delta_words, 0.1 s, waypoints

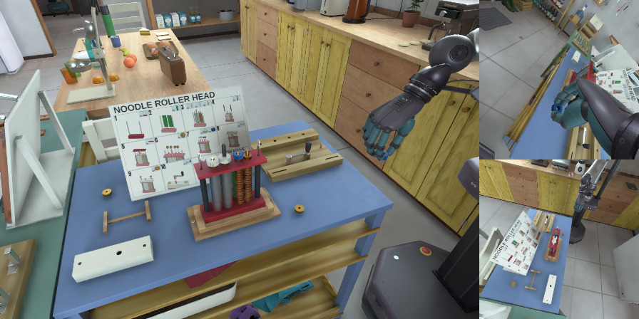R 334 408 541, 2 100 0, -93 2 -36, 16, tips 16 32 124, 21 63 126, 4 64 125, -13 58 122, -27 60 109. Base. Camera 645, -2 61 79, 100 3 0

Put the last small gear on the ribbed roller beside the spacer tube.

R near 1 close 16t500508498i500496499m500495498r500500500l500500500 B500500500
